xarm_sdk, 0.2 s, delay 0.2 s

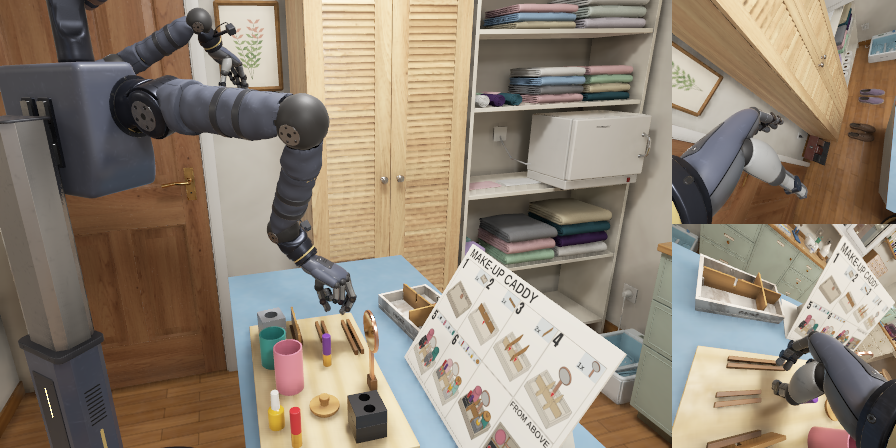R 237 -519 102, 1 -4 -100, 27 -96 4, 22, tips 15 28 124, 24 65 125, 7 65 125, -10 40 66, -21 39 60. L 590 41 577, 0 0 -100, -100 0 0, 96, tips 15 12 123, 21 -106 124, 4 -106 125, -13 -107 122, -28 -104 102. Base. Camera -603 -1008 632, 82 47 -32, 49 -87 -3
right.set_servo_cartesian([236.6, -519.2, 102.3, 177.9, 0.1, 15.4])
right.set_gripper_position(196)
right.move_thumb(15.2, 28.2, 124.1)
right.move_index(24.1, 65.2, 125.4)
right.move_middle(6.6, 65.3, 125.3)
right.move_ring(-9.7, 40.0, 65.9)
right.move_little(-21.5, 38.9, 59.7)
left.set_servo_cartesian([590.3, 40.9, 576.8, 179.9, 0.0, -90.0])
left.set_gripper_position(850)
left.move_thumb(15.1, 12.0, 123.1)
left.move_index(21.1, -105.7, 124.2)
left.move_middle(4.0, -106.2, 125.3)
left.move_ring(-12.5, -106.9, 121.6)
left.move_little(-28.1, -104.4, 102.2)
base.move(0.0, 0.0, 0.0)

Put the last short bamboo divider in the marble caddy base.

right.set_servo_cartesian([180.6, -458.6, 101.3, 179.6, 0.1, 39.2])
right.set_gripper_position(194)
right.move_thumb(15.3, 28.0, 124.1)
right.move_index(24.0, 65.3, 125.4)
right.move_middle(6.6, 65.4, 125.2)
right.move_ring(-9.7, 40.1, 65.7)
right.move_little(-21.5, 38.9, 59.6)
left.set_servo_cartesian([590.3, 41.1, 576.7, 180.0, 0.0, -90.0])
